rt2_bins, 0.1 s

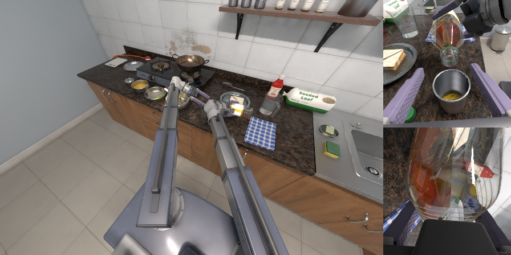R 723 106 995, 77 -44 -46, 53 3 85, 74. L 689 299 1010, 16 -90 -40, -98 -18 0, 80. Camera 28 40 1564, 56 32 -77, 49 -87 0

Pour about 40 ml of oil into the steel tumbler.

0 128 128 128 128 128 128 29 128 128 128 128 128 128 0
